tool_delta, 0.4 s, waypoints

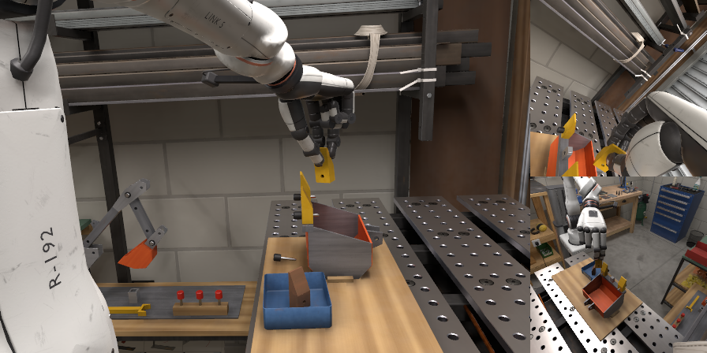R 98 155 792, 24 94 24, 53 -34 78, 6, tips 22 51 176, 33 78 178, 9 79 177, -14 60 80, -31 59 73. Base. Camera 1373, -1 24 97, 100 5 0

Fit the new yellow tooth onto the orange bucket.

R543523492498484548494t503523491i498488496m500490495r500500500l501500501 B500500500
